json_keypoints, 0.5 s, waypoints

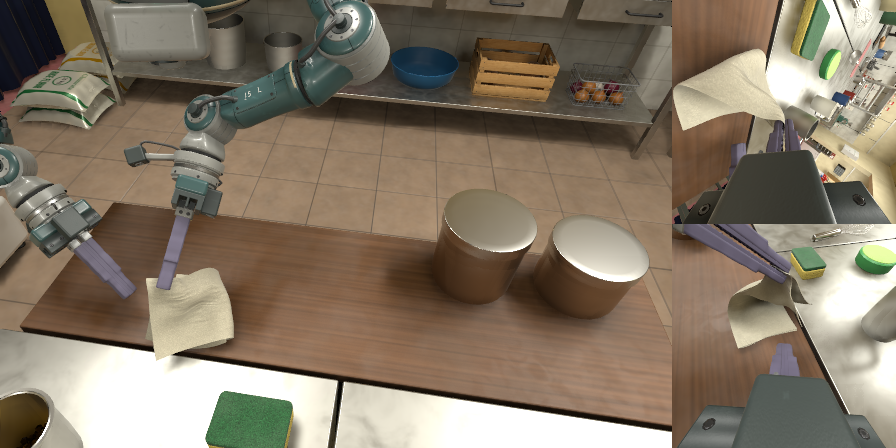R 428 17 895, 29 67 -68, 92 -39 0, 0. L 445 103 957, 80 -10 -59, 58 39 72, 2. Camera 776 370 1432, -70 -9 -70, -15 99 3
{"right": {"points": [393.3, -63.9, 977.4, 418.3, 20.5, 895.3, 436.7, 12.6, 895.3]}, "left": {"points": [349.3, 114.8, 1028.1, 451.8, 107.4, 965.2, 438.8, 98.5, 949.1]}}

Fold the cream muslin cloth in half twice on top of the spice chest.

{"right": {"points": [393.2, -64.0, 977.4, 416.3, 21.2, 895.2, 438.5, 11.7, 895.2]}, "left": {"points": [328.5, 107.7, 999.9, 428.8, 97.7, 933.9, 416.5, 92.4, 919.0]}}
